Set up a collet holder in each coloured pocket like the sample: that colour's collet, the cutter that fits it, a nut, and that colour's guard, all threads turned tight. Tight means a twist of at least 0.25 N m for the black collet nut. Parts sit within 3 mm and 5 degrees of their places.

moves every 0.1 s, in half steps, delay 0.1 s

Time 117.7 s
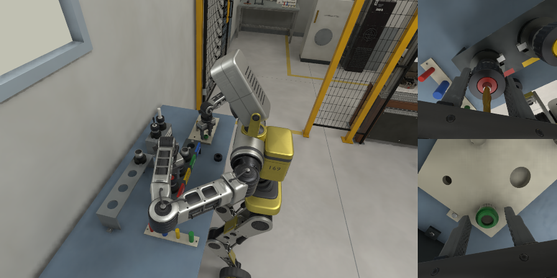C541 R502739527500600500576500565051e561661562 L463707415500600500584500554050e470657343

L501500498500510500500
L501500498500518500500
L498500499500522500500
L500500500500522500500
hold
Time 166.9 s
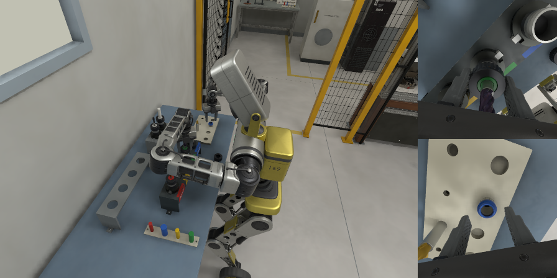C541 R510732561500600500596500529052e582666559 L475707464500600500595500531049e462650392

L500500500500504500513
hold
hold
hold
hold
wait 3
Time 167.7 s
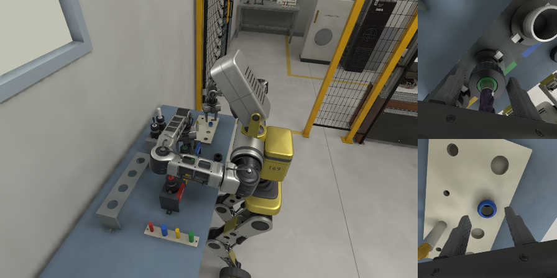C541 R510732561500600500596500529052e582666559 L475707464500600500596500529062e462650392

L500498500
L500480500
L500454500
L500426500
L499408497
L501410491498498499500
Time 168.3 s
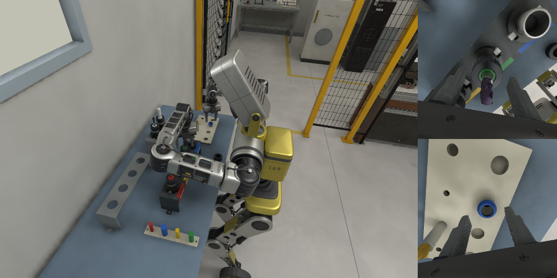C541 R510732561500600500596500529052e582666559 L475698463500600500596500529062e463646392

L503426479497496501500
L508458449496488500500
L510488417495480497500e498484429
L512512398493472496500e497498412
L515524393490466494478e500508411
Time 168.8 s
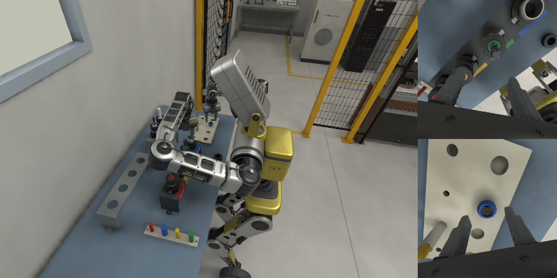C541 R510732561500600500596500529052e582666559 L476683453501600498593500537062e464637384

L517536394488462493500
L515544397488458493500
L517548398489458491500
L517548398489460491500
L517548398492460490500e532530405
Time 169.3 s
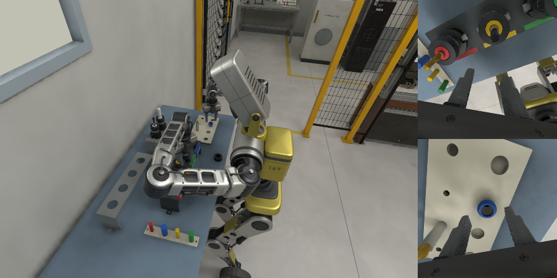C541 R510732561500600500596500529052e582666559 L480692425508599491575500566040e466642359

L517546401492460490500e541528401
L516546403493460489500e551532403
L516546403493460489500
L516546403493460489500
L518546404493460489500
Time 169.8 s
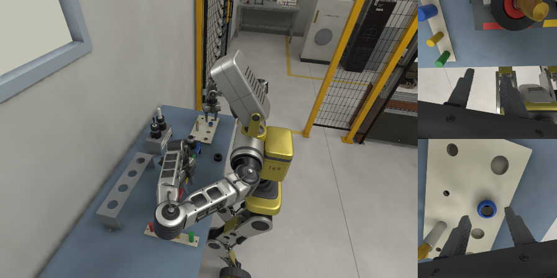C541 R510732561500600500596500529052e582666559 L484703401520597489549499587040e478651332

L517546405496460488500
L516546407497462489500
L514548410497466489500
L513548419498472492500
L508546444499482495500
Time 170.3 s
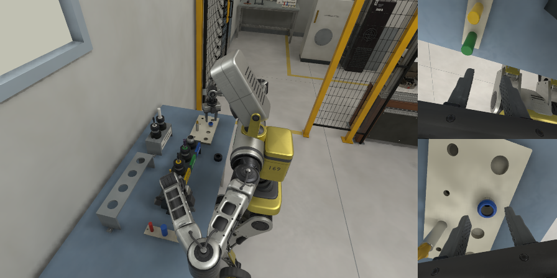C541 R510732561500600500596500529052e582666559 L489717374535594496511500599040e503660312

L504538470499490497500
L501522487498496499500
hold
L500500500
hold
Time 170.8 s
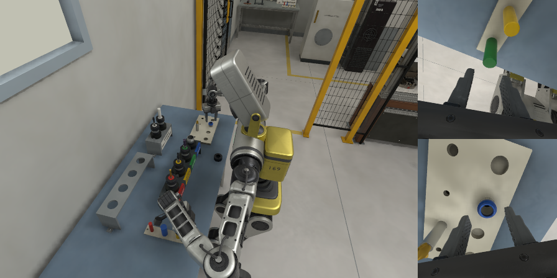C541 R510732561500600500596500529052e582666559 L490725365538593499502500600040e512662308

hold
hold
L497518501
L496536500
L498548499
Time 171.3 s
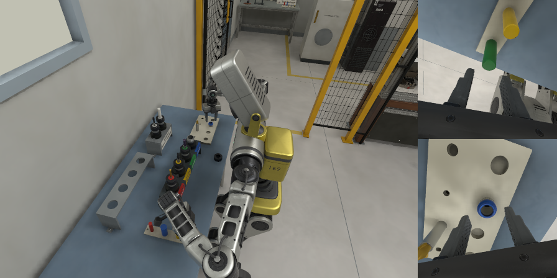C541 R510732561500600500596500529052e582666559 L490727365538593499502500600040e511662309

L500548500
L500538500
L498526499
L500514500
hold
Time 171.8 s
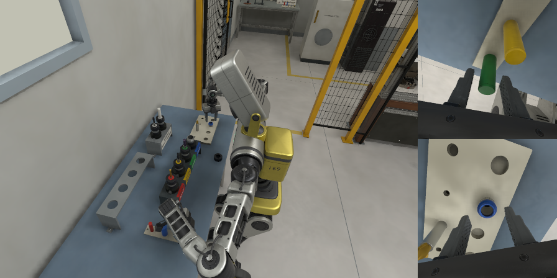C541 R510732561500600500596500529052e582666559 L490737365538593499502500600040e509664310

hold
L500498500500500500470
hold
hold
hold
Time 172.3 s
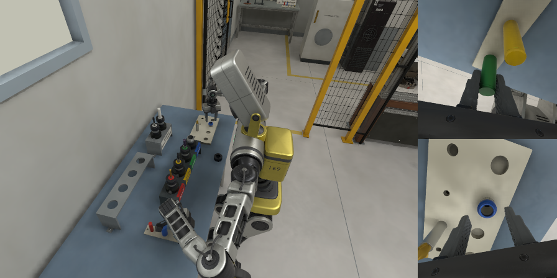C541 R510732561500600500596500529052e582666559 L490737365538593499502500600021e509664310

L500498500
L500480500
L498458503
L497434521
L494422541500502500500
Re502500501 L492424563e443480524
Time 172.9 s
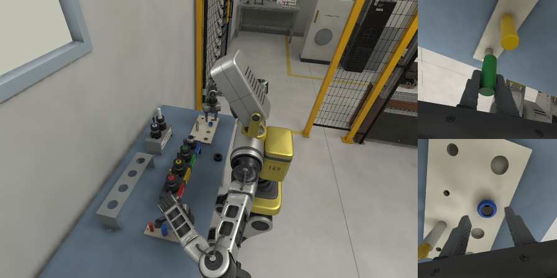C541 R510732561500600500596500529052e582666559 L489729367537593499502500600021e509663309

L489432580500504500500
L487440588500506500500
L488444591501506498500
L488446591501506498500
L488448593501506498500
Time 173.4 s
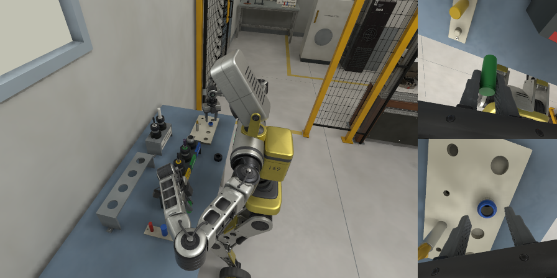C541 R510732561500600500596500529052e582666559 L487713385537593497506501600021e489657321

L487450595500506500500e428462585
L487452595500506500500
L487454595502506501500
L487454595503506499500
L487454595500506500500
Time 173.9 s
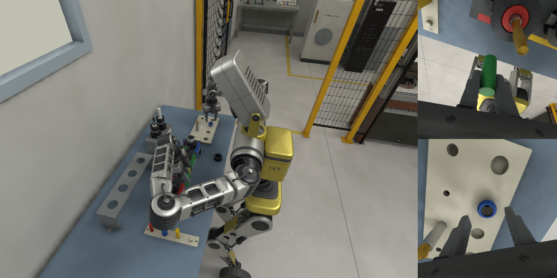C541 R510732561500600500596500529052e582666559 L483698413537593495512501599021e471648344

L486456597500506500500e471468599
L486456597502506501500e481468598
L486456597502506501500e488472598
L487454595502506501500e496476600
L487456595500506500500e504476598
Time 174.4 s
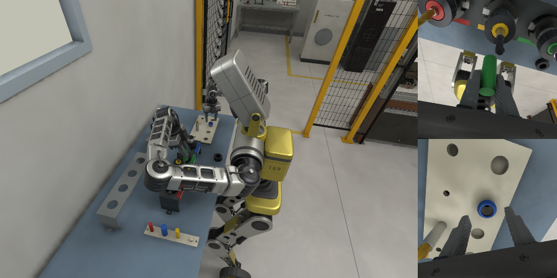C541 R510732561500600500596500529052e582666559 L480685438537593493518500598021e464640370

L487462592500506500500
L489470584502504501500
L491490562502502501500
L493508538
L497512517
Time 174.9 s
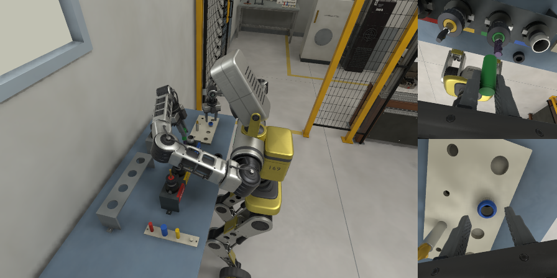C541 R510732561500600500596500529052e582666559 L477677461536593491522500598021e466636395

hold
hold
L498500499500502500500
hold
hold
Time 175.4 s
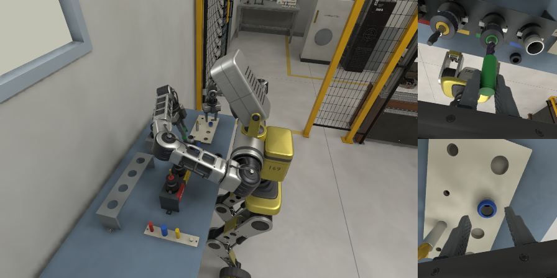C541 R510732561500600500596500529052e582666559 L477678463536593492522500597021e467637397

R500518500 L503504499
R500536500 L504508500
R499536502 L503514499
R500526500 L501520498
R500514500 L500530500
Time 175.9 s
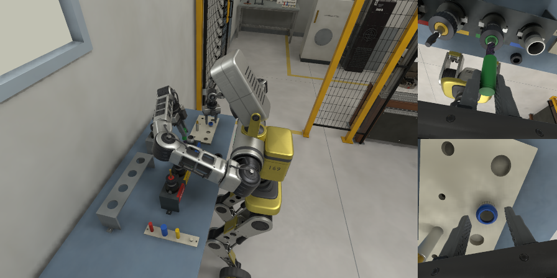C541 R510737561500600500596500528052e580666559 L477680463536593491523500597021e466638397

L500540500
L500546500
L500544500
L500536500
L498524499e498506499
